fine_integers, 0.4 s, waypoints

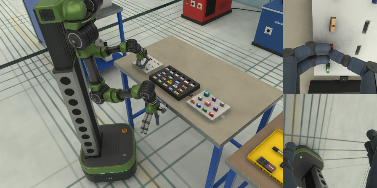R 379 -446 77, -14 -44 -89, -57 -70 43, 126, tips 0 -75 146, 12 74 147, -12 74 147. L 377 203 31, 6 4 -100, 83 55 7, 0, tips 0 7 128, 12 -7 130, -12 -7 130. Base. Camera 344 -1299 1080, 0 75 -66, 100 -6 -7
37871,-44560,7736,25287,-8415,16,12610,0,-7486,14559,1151,7368,14672,-1152,7367,14672,37727,20306,3075,14695,27380,954,0,0,735,12844,1151,-733,13009,-1151,-672,13024,0,0,0

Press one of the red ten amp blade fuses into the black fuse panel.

37895,-44558,7725,25286,-8416,17,12610,0,-7483,14560,1151,7360,14675,-1152,7361,14675,37727,20253,4533,14694,27380,950,0,0,543,12749,1152,-551,12925,-1151,-470,12924,-1,9,0
